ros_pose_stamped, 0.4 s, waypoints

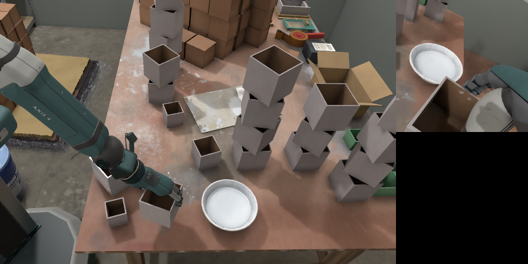R 607 223 953, -5 19 -98, 100 9 -3, 91, tips 15 -6 124, 21 100 125, 4 100 125. Base. Camera 831 -154 1709, -23 63 -74, 91 42 8
pose: {position: {x: 0.6065, y: 0.2228, z: 0.9528}, orientation: {x: -0.672, y: -0.734, z: -0.054, w: 0.080}}
gripper: {position: 0.0908}
thumb: {thumb_x: 0.0153, thumb_y: -0.0056, thumb_z: 0.1242}
index: {index_x: 0.0209, index_y: 0.0999, index_z: 0.1252}
middle: {middle_x: 0.0040, middle_y: 0.1004, middle_z: 0.1254}
base: {forward: 0.0000, left: 0.0000, turn_left: 0.000}

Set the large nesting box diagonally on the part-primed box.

pose: {position: {x: 0.5129, y: 0.2645, z: 1.0202}, orientation: {x: -0.619, y: -0.779, z: -0.050, w: 0.082}}
gripper: {position: 0.0759}
thumb: {thumb_x: 0.0165, thumb_y: 0.0287, thumb_z: 0.1248}
index: {index_x: 0.0206, index_y: 0.0775, index_z: 0.1276}
middle: {middle_x: 0.0041, middle_y: 0.0884, middle_z: 0.1258}
